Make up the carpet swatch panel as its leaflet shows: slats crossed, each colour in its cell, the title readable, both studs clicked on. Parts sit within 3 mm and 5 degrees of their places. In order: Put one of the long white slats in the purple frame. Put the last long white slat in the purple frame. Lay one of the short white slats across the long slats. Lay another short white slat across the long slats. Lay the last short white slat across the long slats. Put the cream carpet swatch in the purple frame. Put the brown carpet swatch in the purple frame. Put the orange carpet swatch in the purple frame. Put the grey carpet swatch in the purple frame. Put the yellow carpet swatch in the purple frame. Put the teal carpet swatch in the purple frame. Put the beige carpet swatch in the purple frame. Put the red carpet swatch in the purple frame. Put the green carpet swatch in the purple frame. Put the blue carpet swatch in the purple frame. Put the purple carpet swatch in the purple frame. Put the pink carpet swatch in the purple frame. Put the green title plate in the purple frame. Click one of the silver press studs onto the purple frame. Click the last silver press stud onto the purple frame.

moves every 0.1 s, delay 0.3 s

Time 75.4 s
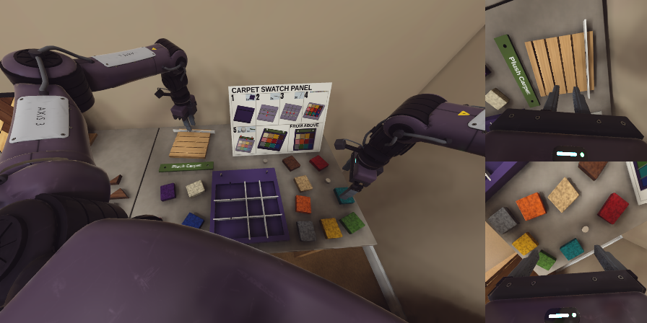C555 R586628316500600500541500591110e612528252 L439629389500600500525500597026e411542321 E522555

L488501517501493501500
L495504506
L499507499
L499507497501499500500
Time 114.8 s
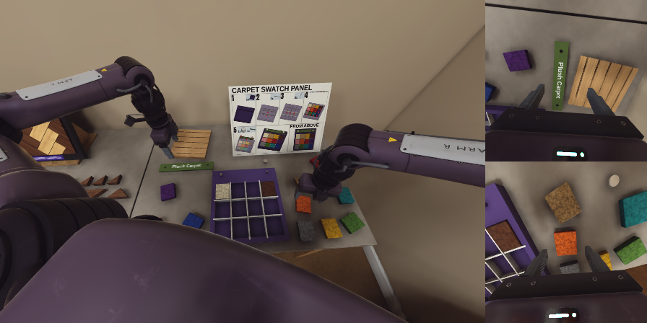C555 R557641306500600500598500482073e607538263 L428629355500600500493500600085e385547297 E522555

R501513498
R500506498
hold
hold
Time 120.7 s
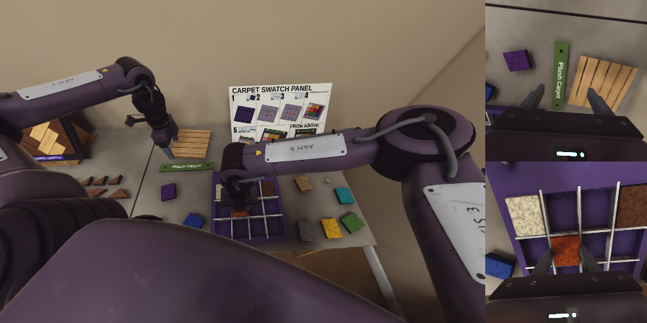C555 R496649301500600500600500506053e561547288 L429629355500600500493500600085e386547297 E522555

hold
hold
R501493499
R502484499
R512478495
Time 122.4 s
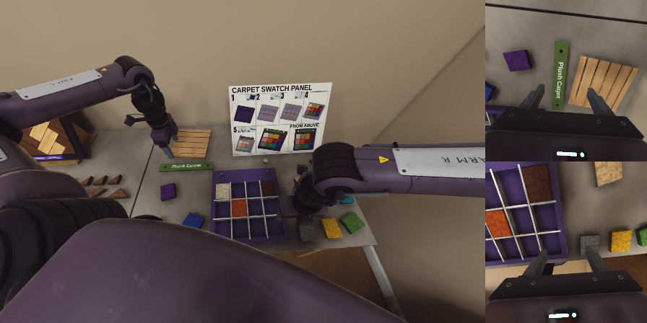C555 R540634286500600501600500503074e604535265 L429628355500600500493500600085e385547297 E522555

R507509497
R501509499
R500507499
R501505499
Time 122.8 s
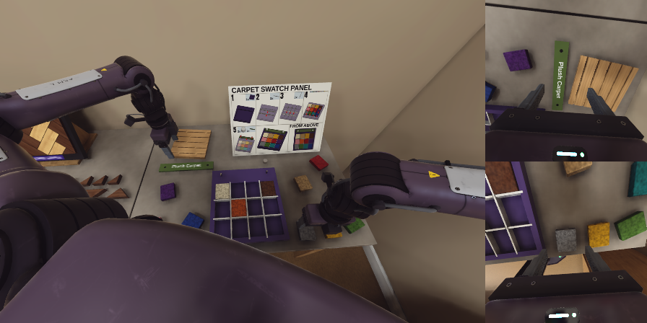C555 R554636282500600500600500502074e614537253 L428628355500600500493500600085e385547298 E522555

R501503499
R500502498
hold
hold
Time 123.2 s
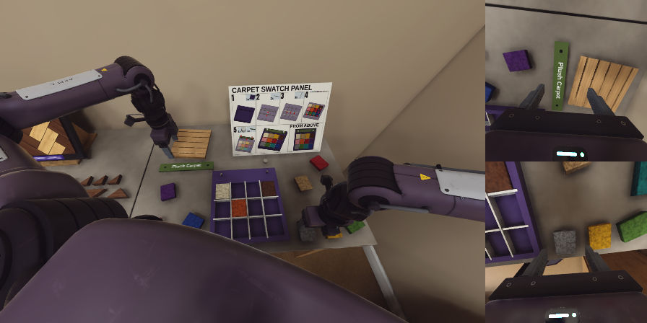C555 R554639282500600500600500502074e615539253 L428628355500600500493500600085e385547297 E522555

R500500499
R499506499e498501504
R499513499e496505507
R499520499500501500500e497511508
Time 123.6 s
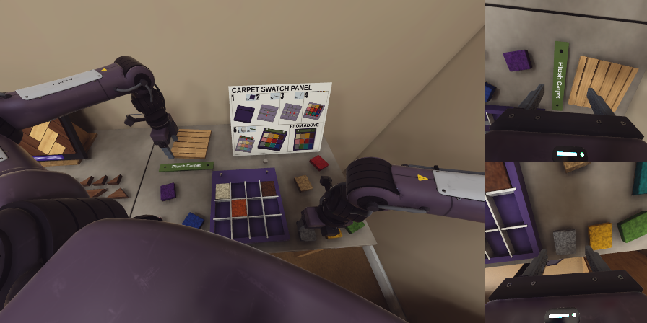C555 R554640282500600500600500502074e614539254 L428628355500600500493500600085e385547297 E522555

R499523499e498514507
R501520498e497512506
R501513498
R500506498
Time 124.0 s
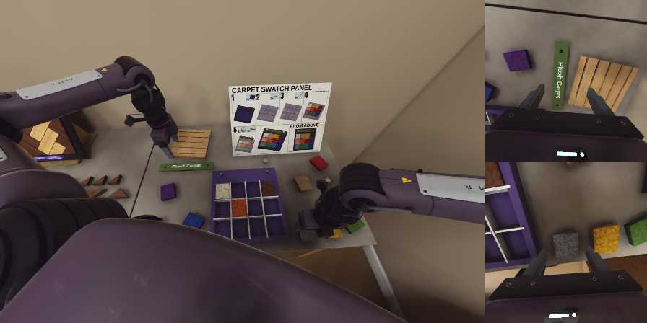C555 R554647282500600500600500501074e613542256 L428628355500600500493500600085e385547297 E522555

hold
hold
R501499499500500500467
hold
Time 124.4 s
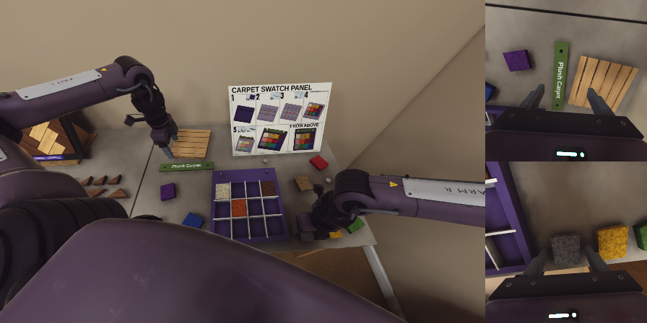C555 R554652281500600500600500501074e613545258 L428628355500600500493500600085e385547297 E522555

hold
R500500499
hold
hold
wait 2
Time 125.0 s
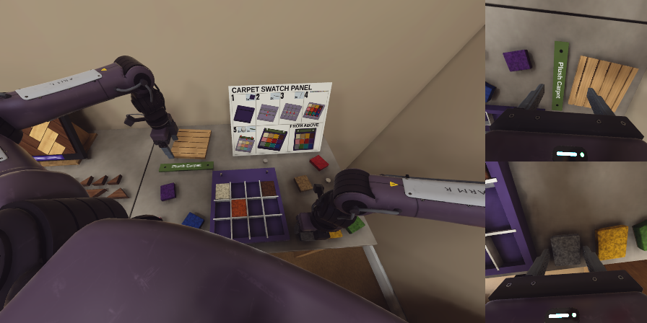C555 R554652282500600500600500501058e613545258 L428628355500600500493500600085e385547297 E522555

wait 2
R500490499
R496480499500500501500
R481476499
R465476499499499501500
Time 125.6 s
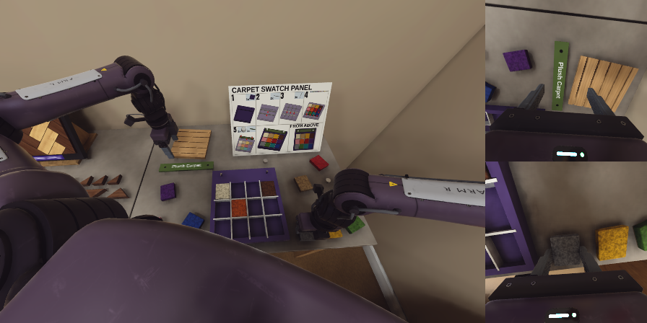C555 R554652281500600500600500501053e613545258 L428628355500600500493500600085e385547297 E522555

R454480500498498501500
R450485500498499502500e466495533
R448490499498499502500e461497533
R448492499
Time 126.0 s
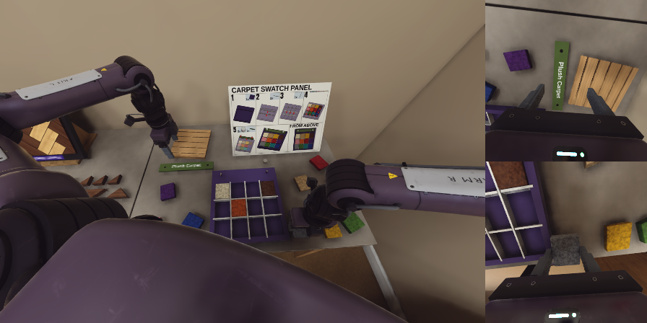C555 R542641282499600499600501502053e609541262 L428628355500600500493500600085e385547298 E522555

R448494499499499502500
R448495499499499502500
R448497499499499502500
R448498499499499502500
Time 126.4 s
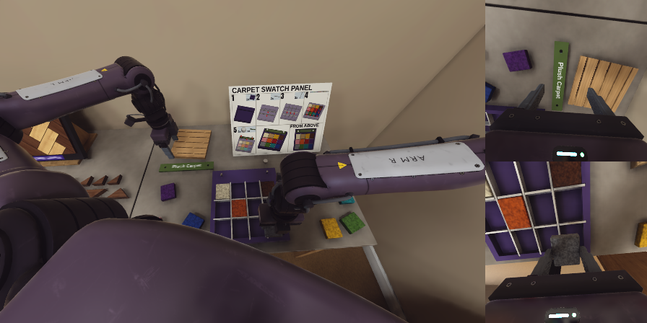C555 R519637282497600496600503504053e591540277 L429629355500600500493500600085e385547297 E522555

R450500499499499502500
R453501499499499502500
R463504499499499501500
R475506499
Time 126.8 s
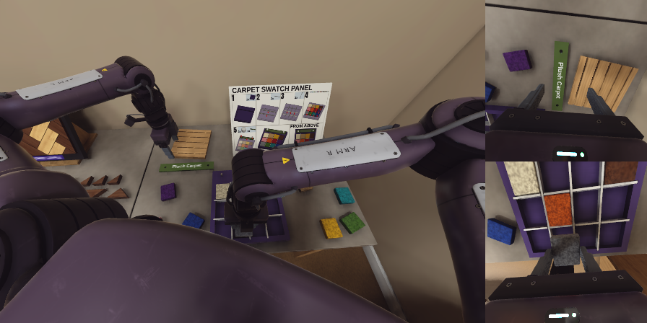C555 R496636282495600494600505505053e572543286 L429629355500600500493500600085e386547297 E522555

R488508499500500501500
R497509499
R501508499
R501506499
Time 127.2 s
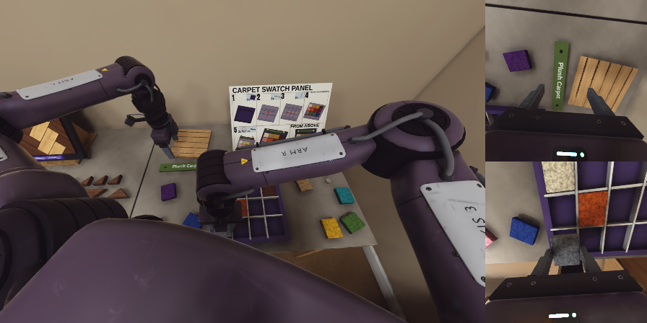C555 R482639282494600493600506506053e556546289 L429629355500600500493500600085e386547297 E522555

R500504499
R500502499
R501501499
hold
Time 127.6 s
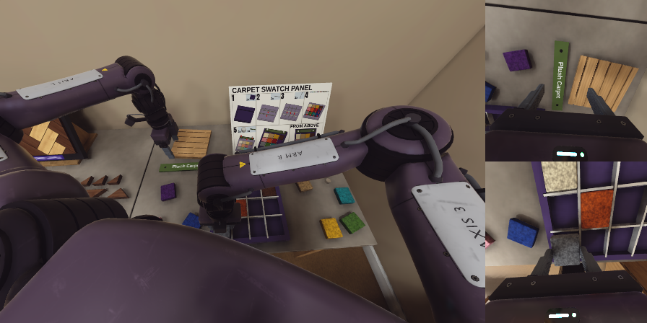C555 R481642283493599493600507506053e555548289 L429628355500600500493500600085e386547297 E522555

hold
hold
hold
R501501497
